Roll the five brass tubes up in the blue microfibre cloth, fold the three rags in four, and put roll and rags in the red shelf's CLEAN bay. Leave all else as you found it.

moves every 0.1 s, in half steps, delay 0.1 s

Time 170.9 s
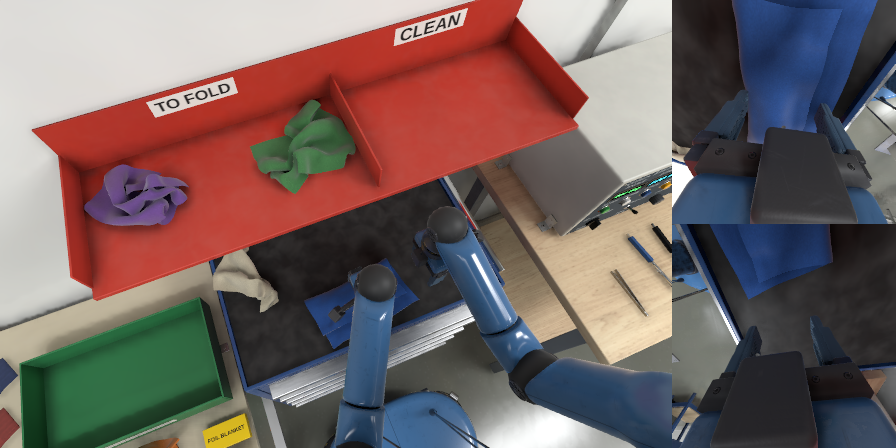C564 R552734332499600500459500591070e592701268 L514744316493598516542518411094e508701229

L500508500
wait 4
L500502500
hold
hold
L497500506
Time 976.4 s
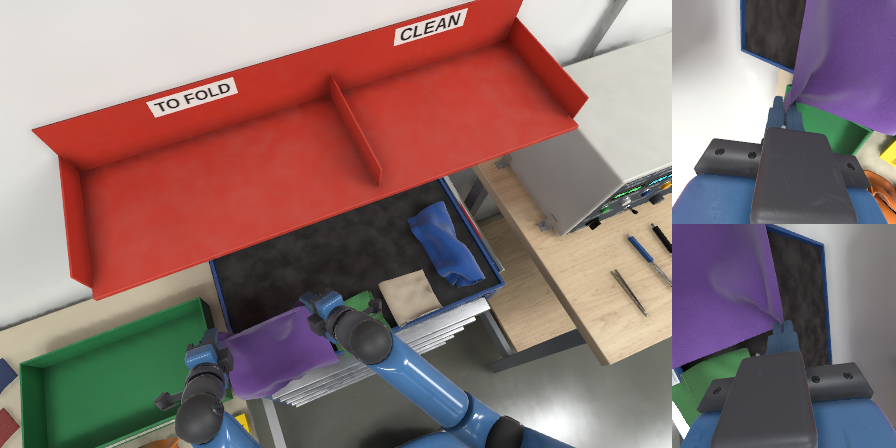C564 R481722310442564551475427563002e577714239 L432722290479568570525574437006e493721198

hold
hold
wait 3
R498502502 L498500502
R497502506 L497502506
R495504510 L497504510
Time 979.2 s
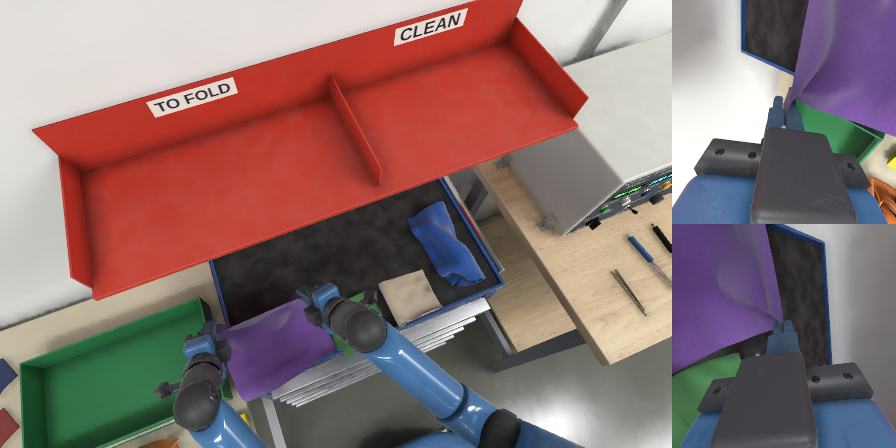C564 R479724315442564550474427563002e575712242 L430724294479568570526573437006e491719200

hold
hold
hold
hold
hold
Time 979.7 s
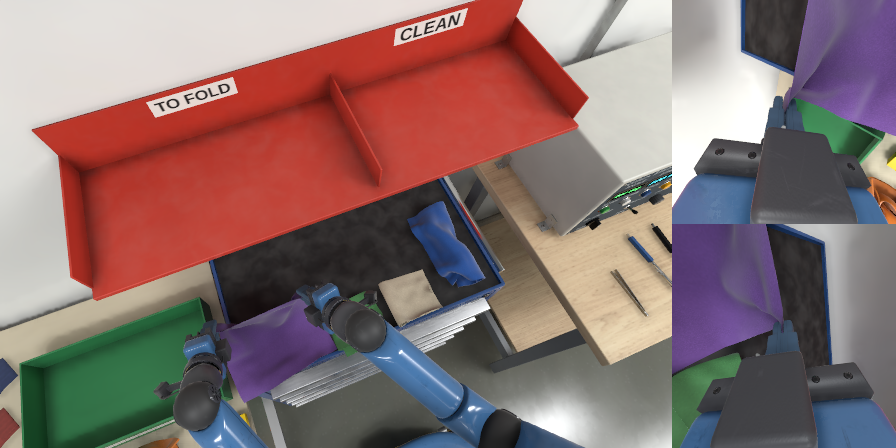C564 R479724315442564550474427563002e575712242 L430724294479568570526573437006e491719200

hold
hold
hold
hold
hold
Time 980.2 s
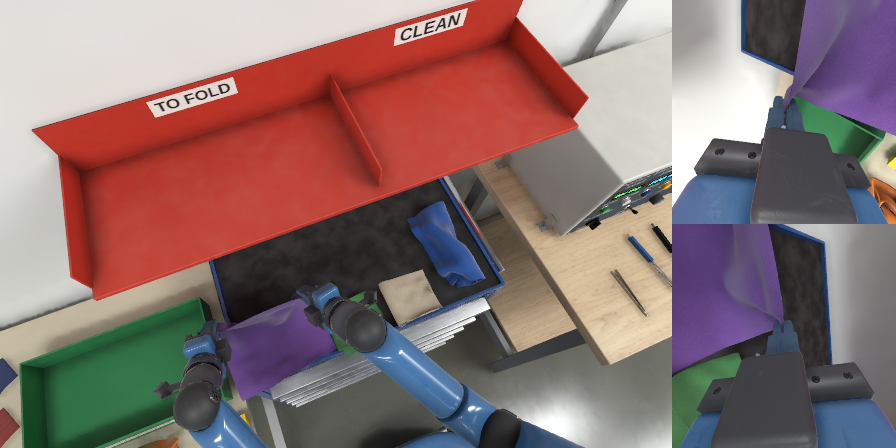C564 R479724315442564550474427563002e575712242 L430724294479568570526573437006e491719200

hold
hold
hold
hold
hold
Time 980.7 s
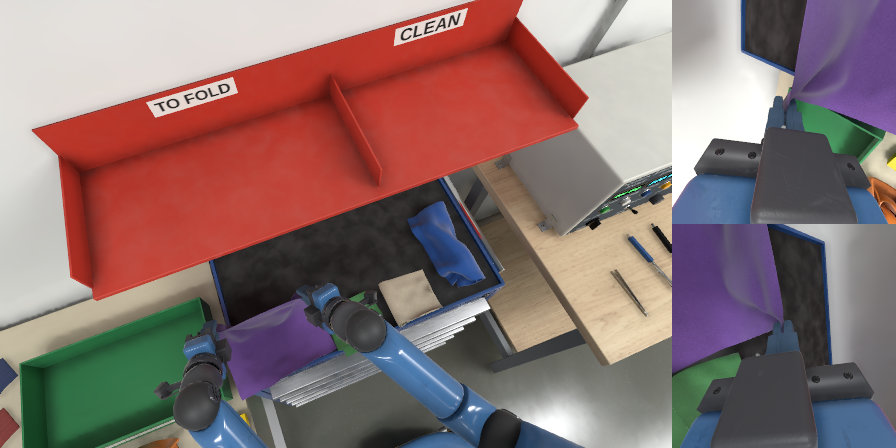C564 R479724315442564550474427563002e575712242 L430724294479568570526573437006e491719200

hold
hold
hold
hold
hold
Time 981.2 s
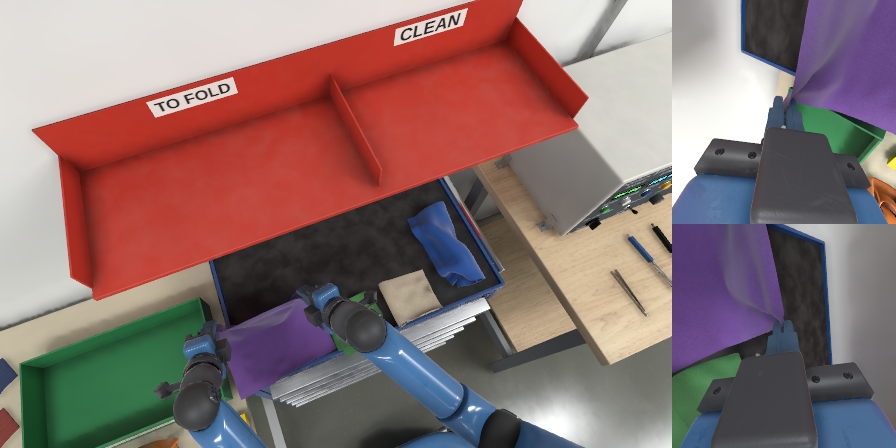C564 R479724315442564550474427563002e575712242 L430724294479568570526573437006e491719200

hold
hold
L500500500498502500500
L500498500
hold
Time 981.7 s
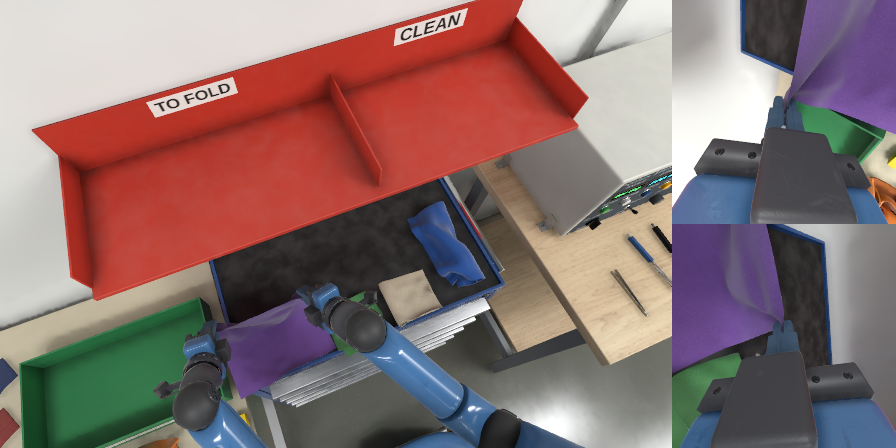C564 R479724315442564550474427563002e575712242 L430724295480568570526573437006e491719201

hold
L500500500500498500500
hold
hold
hold
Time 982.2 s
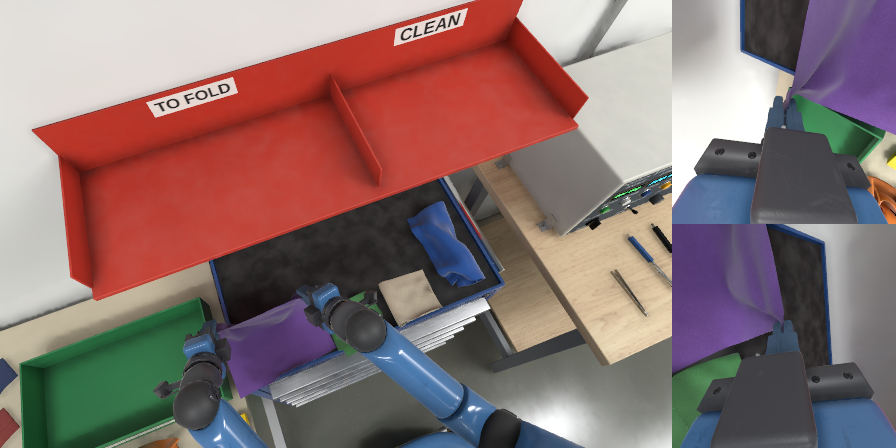C564 R479724315442564550474427563002e575712242 L430724294479568570526573437006e491719201

hold
hold
hold
hold
hold
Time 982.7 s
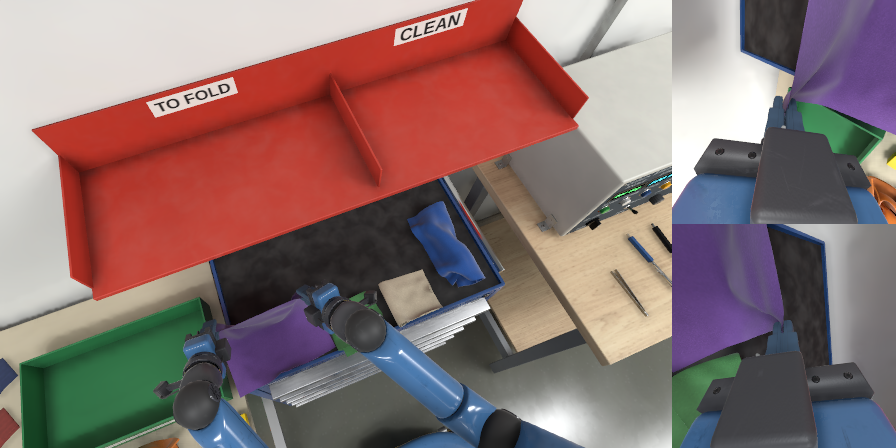C564 R479724315442564550474427563002e575712242 L430724295479568570526573437006e491719201

hold
hold
hold
hold
hold
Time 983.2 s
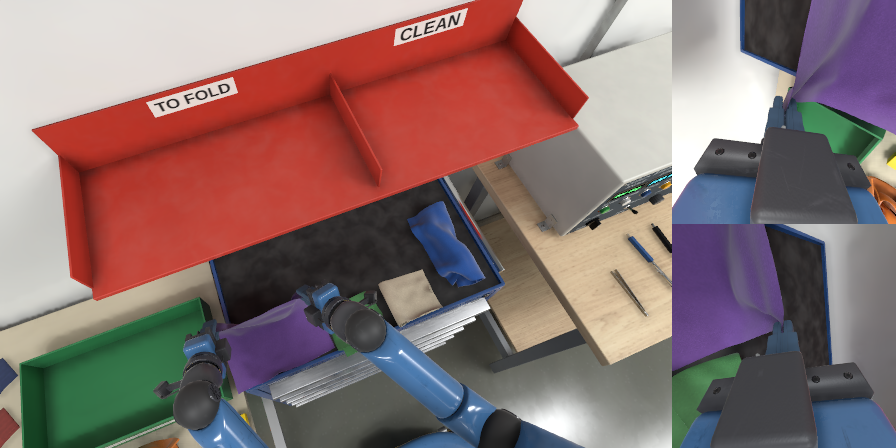C564 R479724315442564550474427563002e575712242 L430724295479568570526573437006e491719201

hold
hold
hold
hold
hold
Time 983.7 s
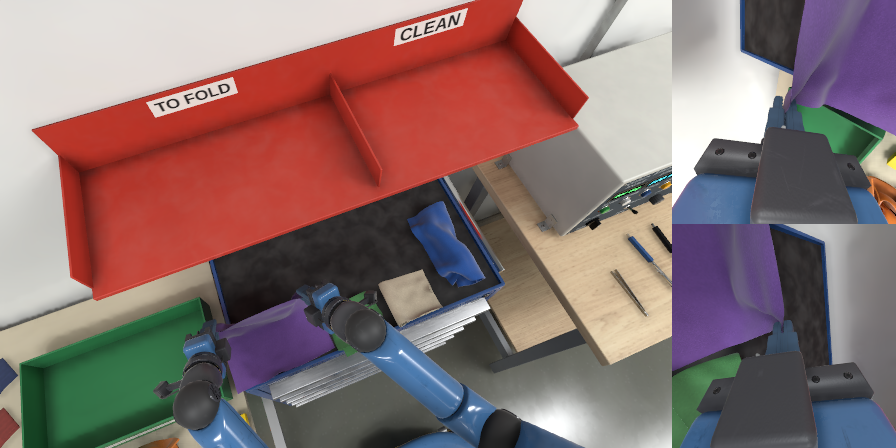C564 R479724315442564550474427563002e575712242 L430724295479568570526573437006e491719201

hold
hold
hold
hold
hold
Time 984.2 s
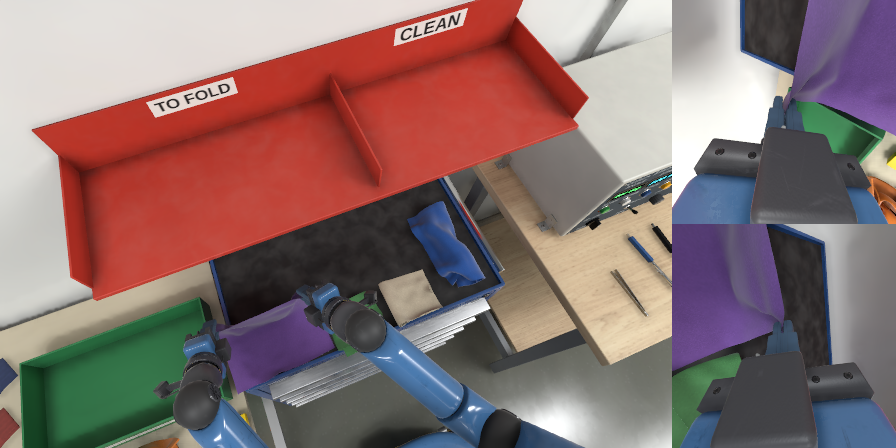C564 R479724315442564550474427563002e575712242 L430724295479568570526573437006e491719201

hold
hold
hold
hold
hold
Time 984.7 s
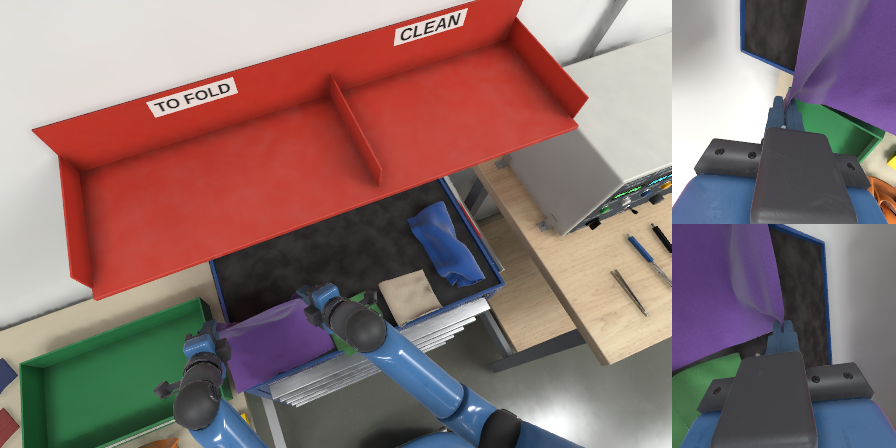C564 R479724315442564550474427563002e575712242 L430724295479568570526573437006e491719201

hold
hold
hold
hold
hold
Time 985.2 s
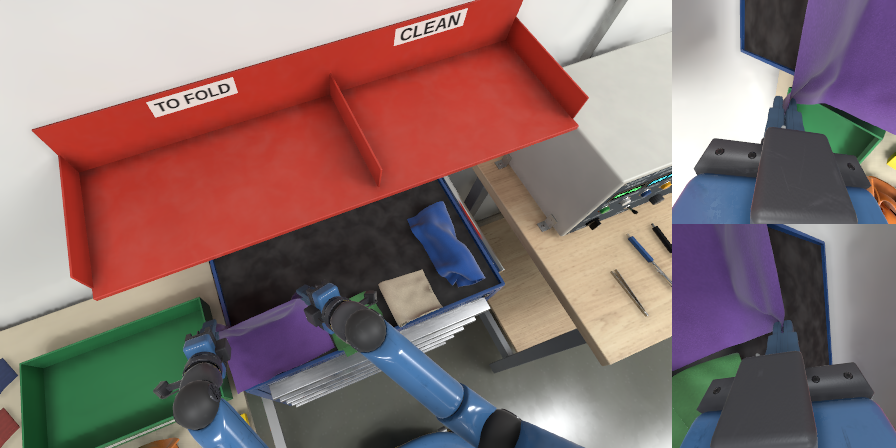C564 R479724315442564550474427563002e575712242 L430724295479568570526573437006e491719201

hold
hold
hold
hold
hold
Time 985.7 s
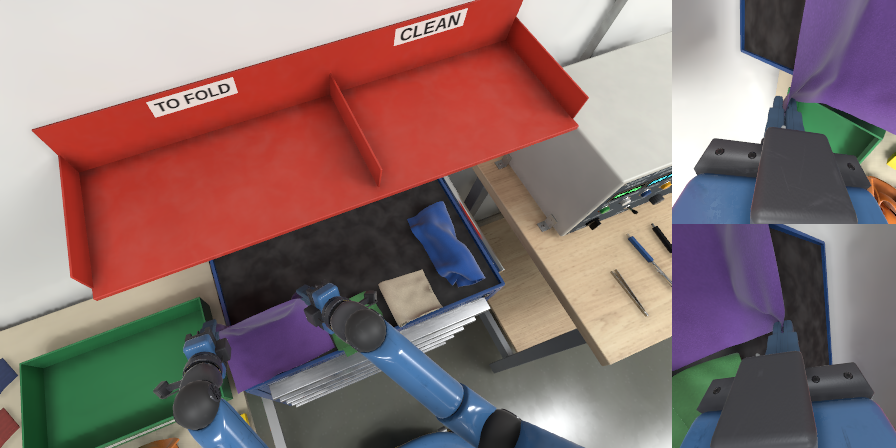C564 R479724315442564550474427563002e575712242 L430724295479568570526573437006e491719201

hold
hold
hold
hold
hold
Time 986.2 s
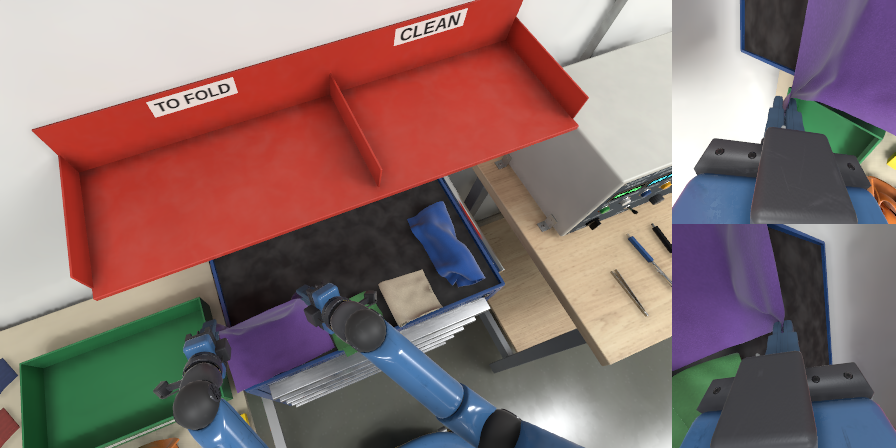C564 R479724315442564550474427563002e575712242 L430724295479568570526573437006e491719201

hold
L502500498500502500500
hold
L500498500
hold
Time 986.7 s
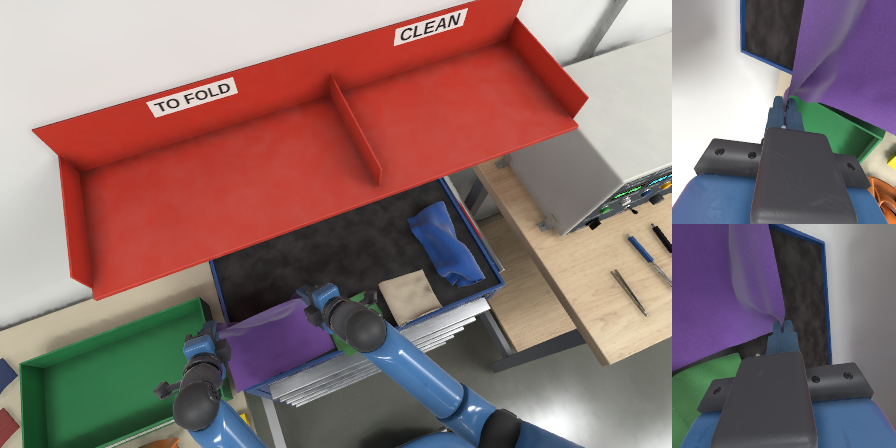C564 R479724315442564550474427563002e575712242 L430724294479568570526573437006e491719201

hold
hold
hold
hold
hold
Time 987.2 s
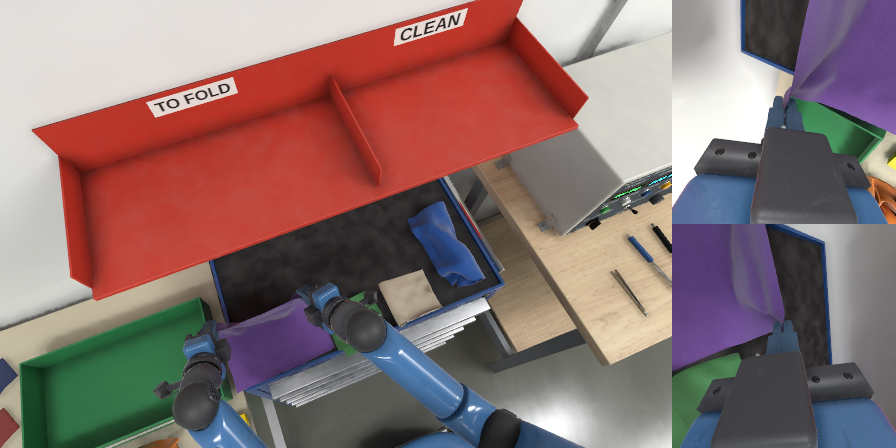C564 R479724315442564550474427563002e575712242 L430724294479568570526573437006e491719201

hold
hold
hold
hold
hold
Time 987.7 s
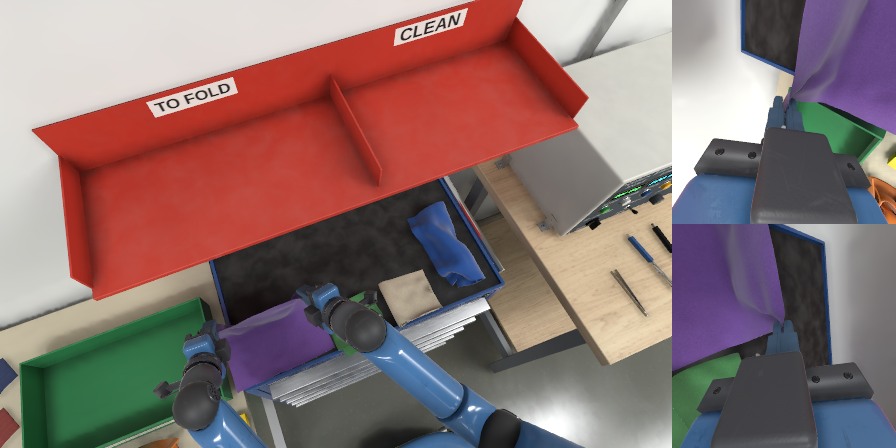C564 R479724315442564550474427563002e575712242 L430724294479568570526573437006e491719201

hold
hold
hold
hold
hold
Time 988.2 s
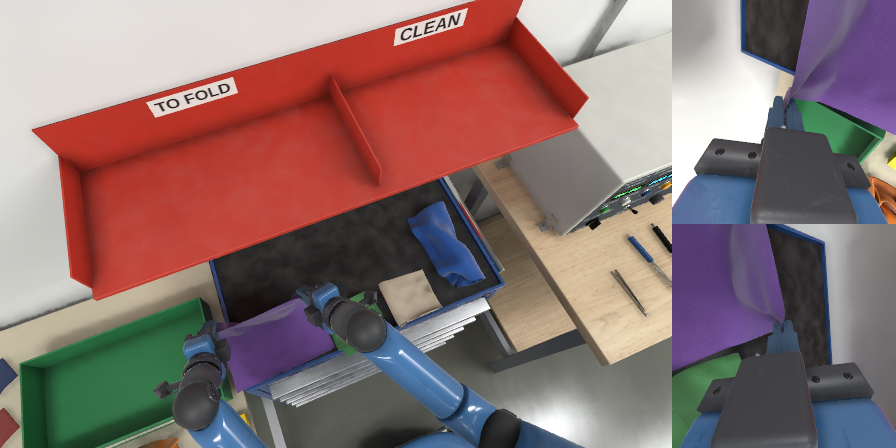C564 R479724315442564550474427563002e575712242 L430724294479568570526573437006e491719201

hold
hold
hold
hold
hold
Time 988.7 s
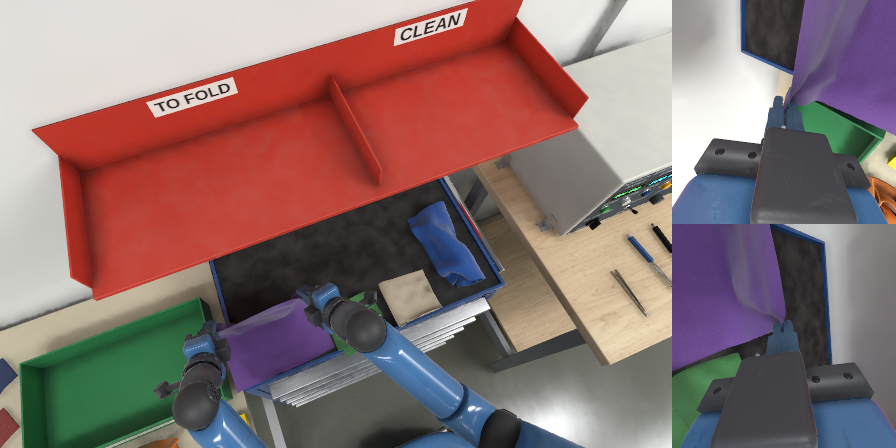C564 R479724315442564550474427563002e575712242 L430724294479568570526573437006e491719201

hold
hold
hold
hold
R500498498 L502500498
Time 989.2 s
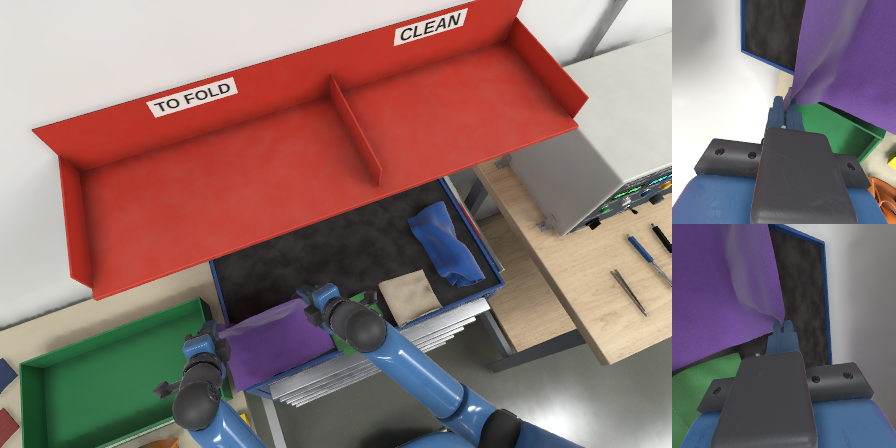C564 R479724315442564550474427563002e575712242 L430724294479568570526573437006e491719201

R503498492 L505500491
R509500483 L509498483
R512500477502500502500 L510498475500500502500
R513498471 L513498469
R513502469502500502500 L515502467
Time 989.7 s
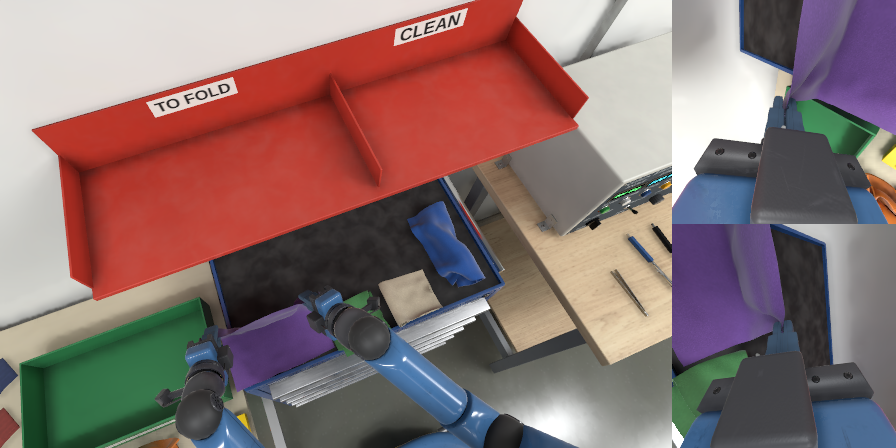C564 R481724311442564551474426563002e577714240 L432724290479568571526574437006e493721198

R513504471 L515504469502500502500
R513508471504500502500 L515506471
R511510471 L513508471502500502500
R512512473504500502500 L513512471504500502500
R512514473 L513514471504500502500
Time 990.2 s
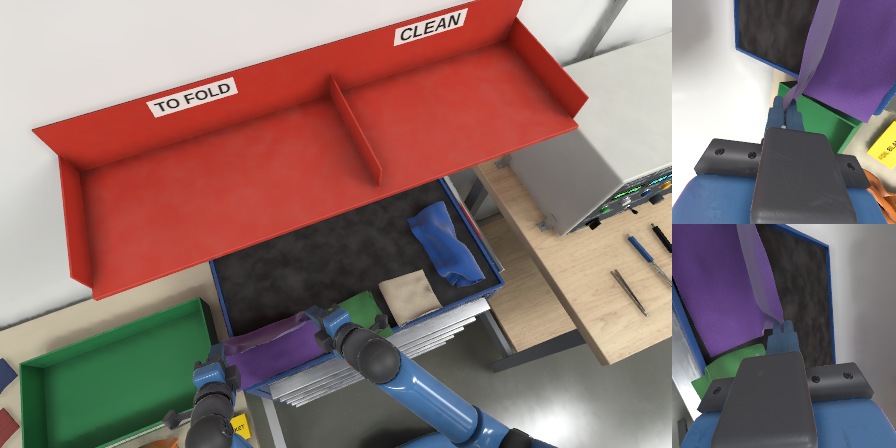C564 R484726302441561553475424560002e582718233 L436726282478566572524575439006e499724191

R512518475504500502500 L512516473504500502500
R510520477506500501500 L510518475506500501500
R510522479504500502500 L512524477506500501500
R510524481504502502500 L510524479
R508526481506500503500 L510524479504500504500
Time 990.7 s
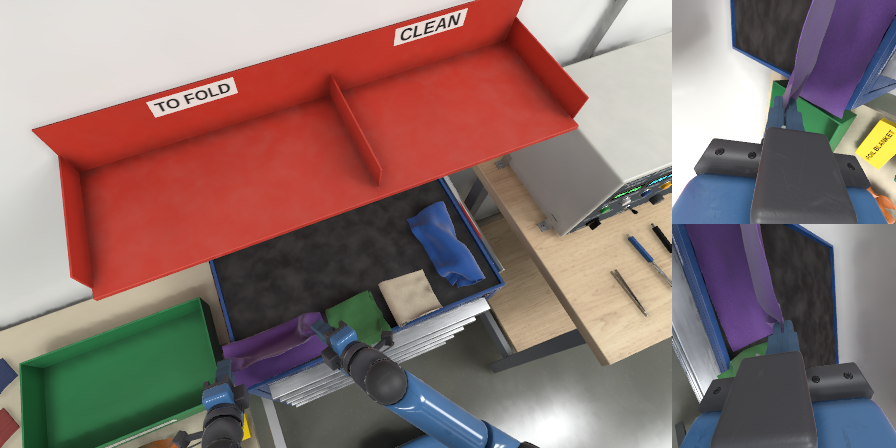C564 R488732296440558555476421557002e589722228 L439731275477562575523579443006e506727182

R508528481506500503500 L510526479506500503500
R509528483506500501500 L510528481506500501500
R509528485506500501500 L508528481506500501500
R509528485506500503500 L509526483506500503500
R507528487506500503500 L509526485506500503500
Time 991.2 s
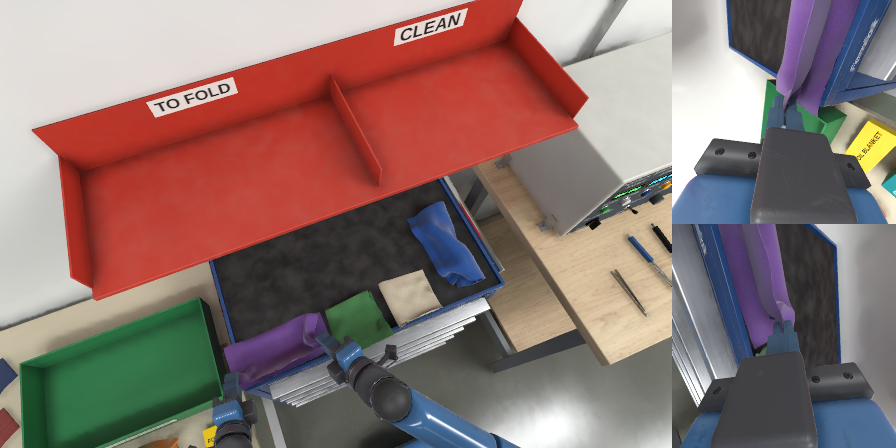C564 R490740291439553559478418552002e595725223 L442739269475557578521582447006e514729175

R507524489506500501500 L507520487506500501500
R505514493504500502500 L505514490506500501500
R502508496502500502500
hold
L500502500
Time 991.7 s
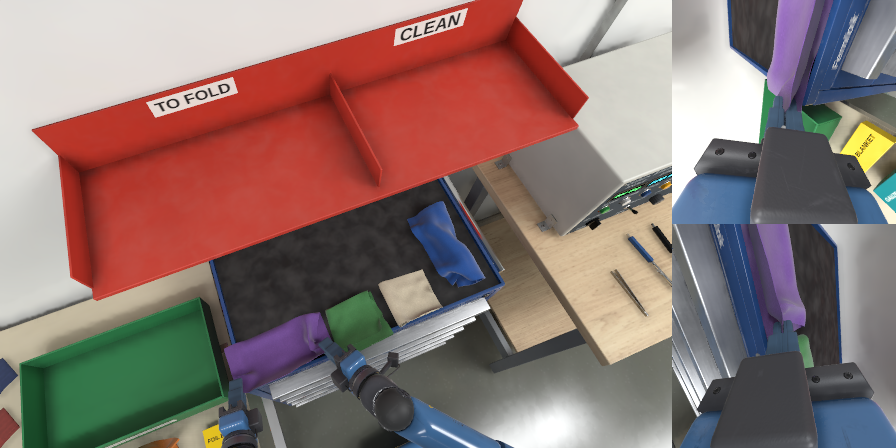C564 R491744289438550561480415549002e599726220 L443743267474553581520585451006e519729171

hold
hold
hold
hold
hold
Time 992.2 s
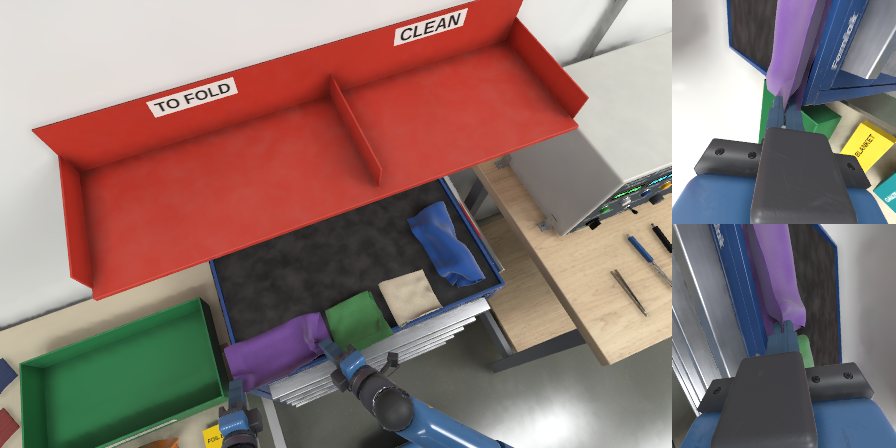C564 R491744289438550561480415549002e599726220 L443743267474553581520585451006e519729171

hold
hold
hold
hold
hold
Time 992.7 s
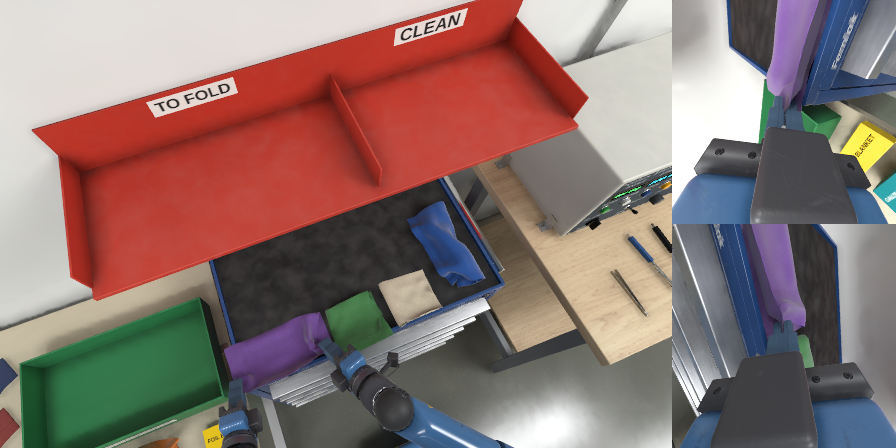C564 R491744289438550561480415549002e599726220 L443743267474553581520585451006e519729171

hold
hold
hold
hold
hold
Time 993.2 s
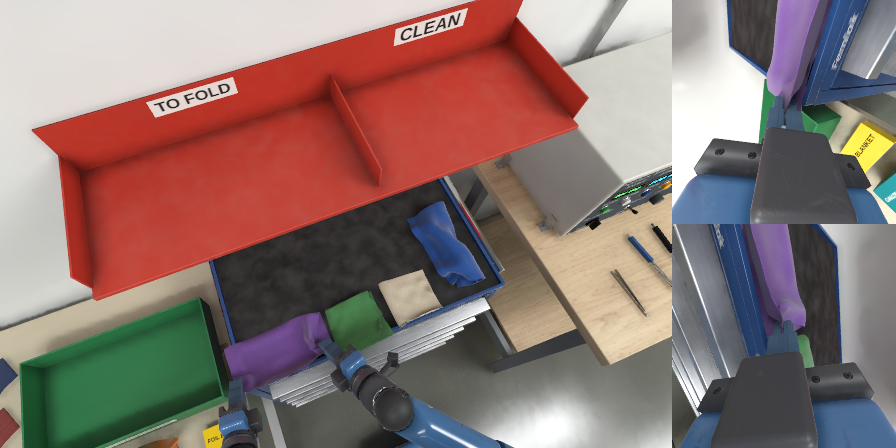C564 R491744289438550561480415549002e599726220 L443743267474553581520585451006e519729171

hold
hold
hold
hold
hold
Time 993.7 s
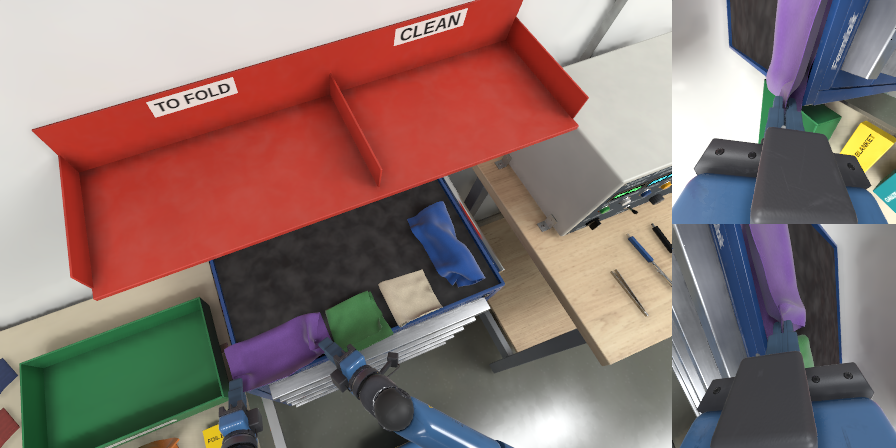C564 R491744289438550561480415549002e599726220 L443743267474553581520585451006e519729171

hold
hold
L500498500
hold
hold
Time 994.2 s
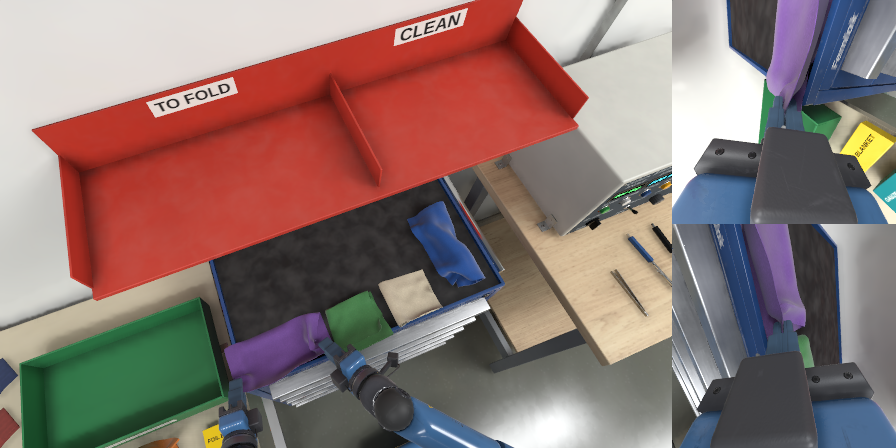C564 R491744289438550561480415549002e599726220 L443743267474553581520585451006e519729171

hold
hold
hold
hold
hold
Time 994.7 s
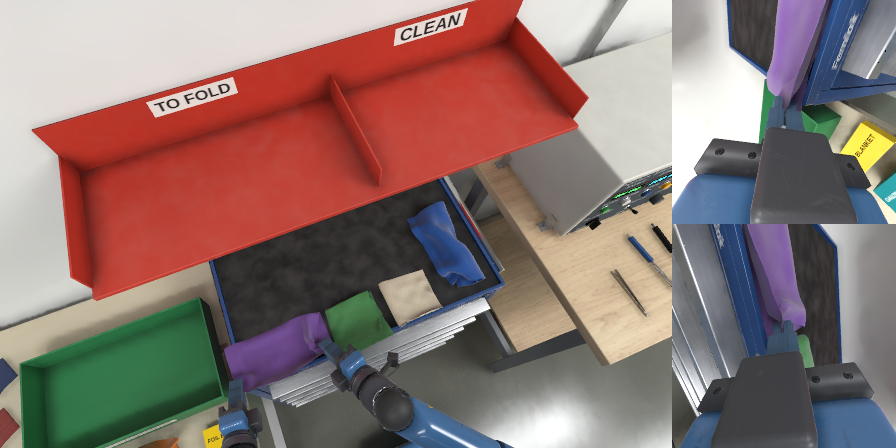C564 R491744289438550561480415549002e599726220 L443743267474553581520585451006e519729171

hold
hold
hold
hold
hold
hold
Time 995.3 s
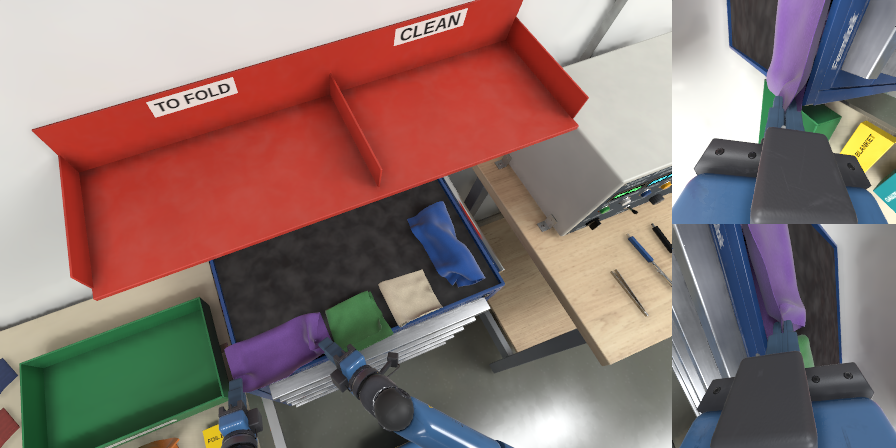C564 R491744289438550561480415549002e599726220 L443743267474553581520585451006e519729171

hold
hold
hold
hold
hold
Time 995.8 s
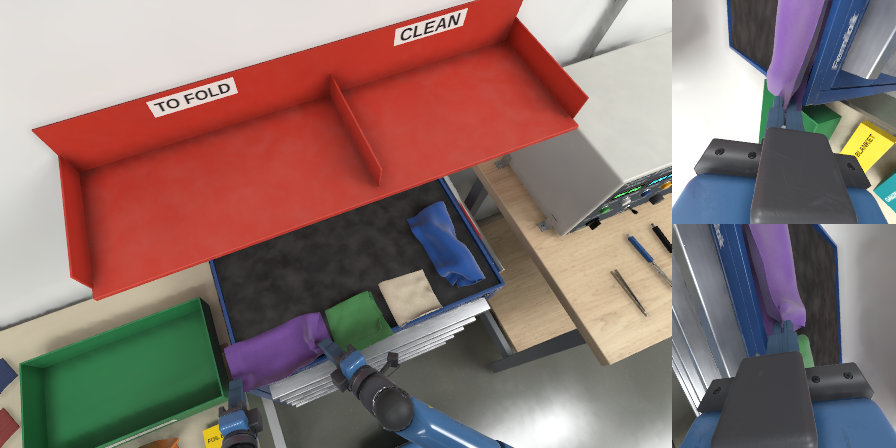C564 R491744289438550561480415549002e599726220 L443743267474553581520585451006e519729171

hold
hold
hold
hold
hold
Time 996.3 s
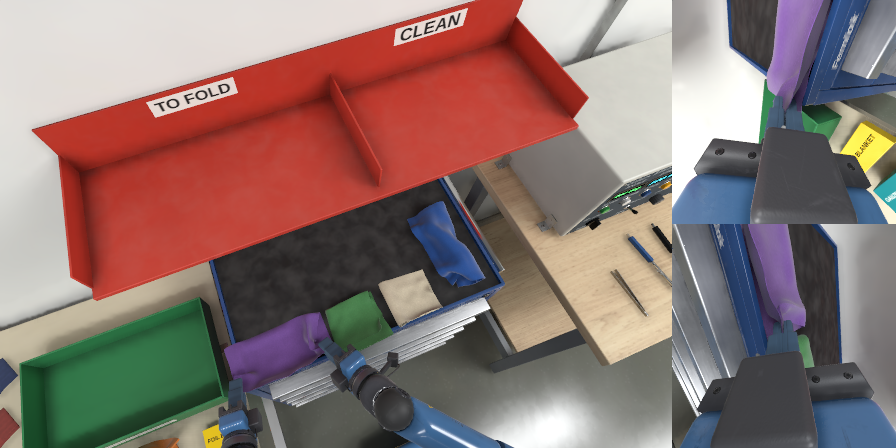C564 R491744289438550561480415549002e599726220 L443743267474553581520585451006e519729171

hold
hold
hold
hold
hold
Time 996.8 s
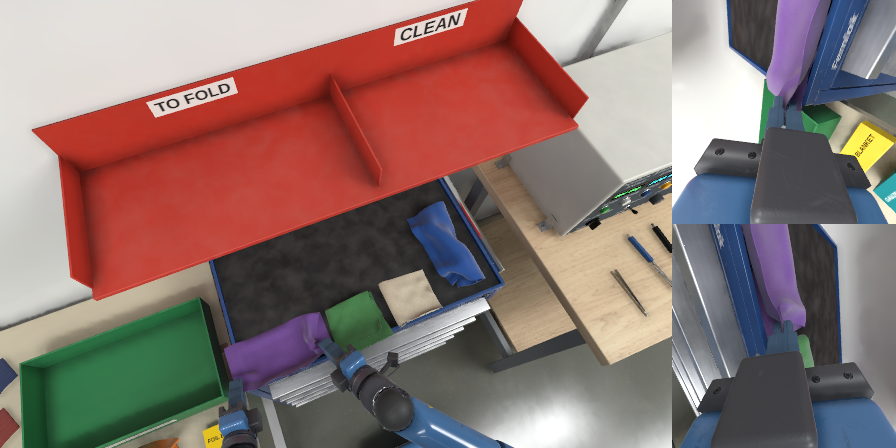C564 R491744289438550561480415549002e599726220 L443743267474553581520585451006e519729171

hold
hold
hold
hold
hold
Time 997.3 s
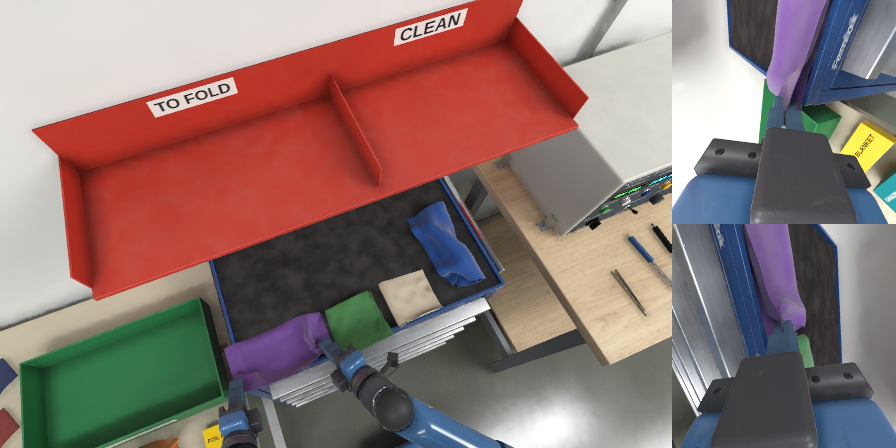C564 R491744289438550561480415549002e599726220 L443743267474553581520585451006e519729171

hold
hold
hold
hold
hold
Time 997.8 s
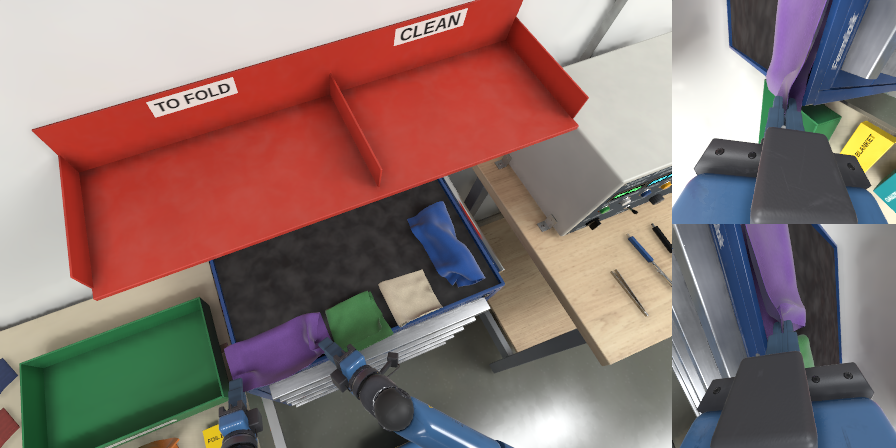C564 R491744289438550561480415549002e599726220 L443743267474553581520585451006e519729171

hold
hold
hold
R506500501
R510498505
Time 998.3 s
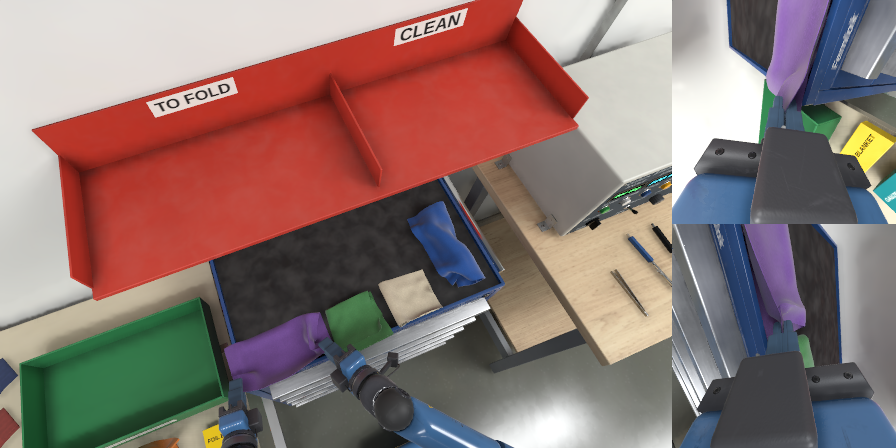C564 R491744289438550561480415549002e599726220 L443743267474553581520585451006e519729171

R512498505
R512498505
R508500503
hold
hold
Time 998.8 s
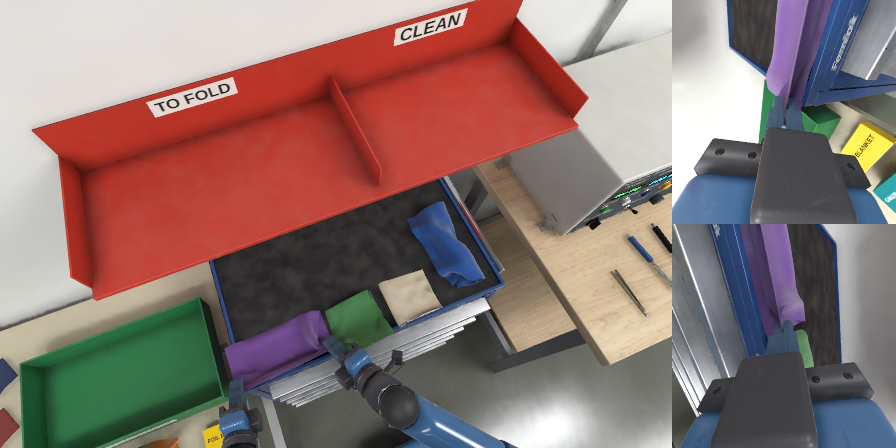C564 R493744290438550561480415549002e601727220 L443743267474553581520585451006e519729171

hold
hold
R504500500500500500514 L498500498500500500515
R504500500500500500511 L498500498500500500509
L498498500
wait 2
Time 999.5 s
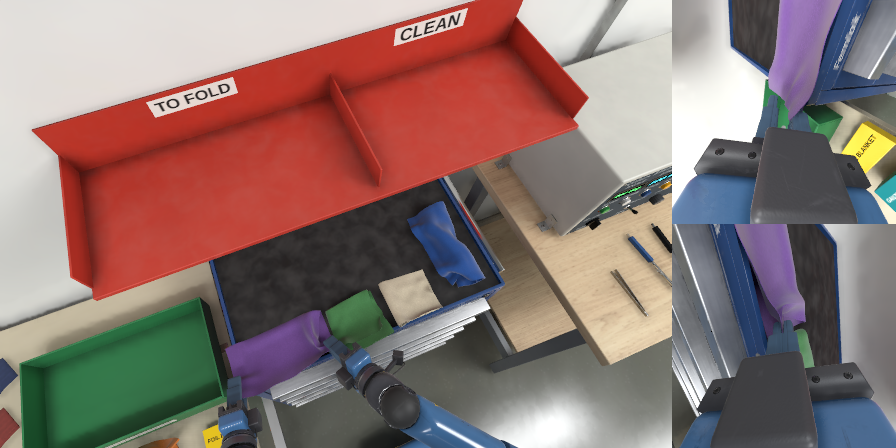C564 R494744290438550561480415549007e601727220 L443742267474553581520585451015e519729171

hold
hold
R500500500
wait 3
R504496496 L503498492
R509492489 L505494486
